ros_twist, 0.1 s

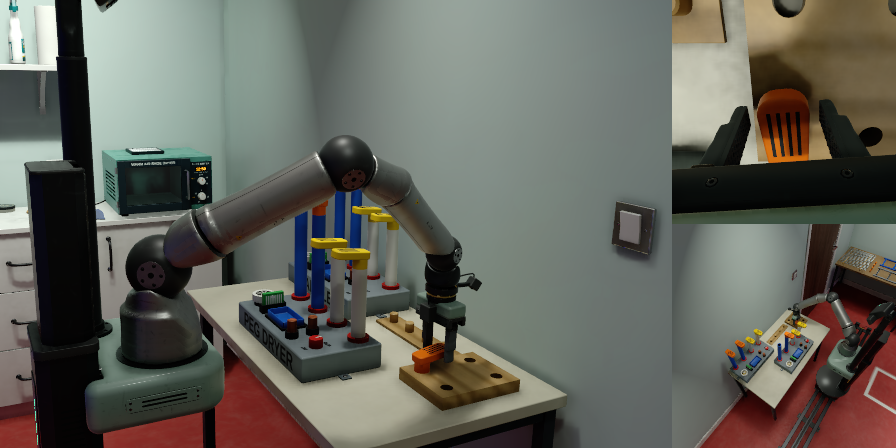R 623 -63 64, 0 0 -100, 8 -100 0, 60. Base. Camera -239 -1198 662, 46 86 -22, 89 -47 2

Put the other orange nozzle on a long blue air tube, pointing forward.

twist: {linear: {x: 0.000, y: 0.000, z: 0.000}, angular: {x: 0.00, y: 0.00, z: 0.00}}
gripper: {position: 0.030}
cmd_vel: {linear: {x: 0.000, y: 0.000}, angular: {z: 0.00}}
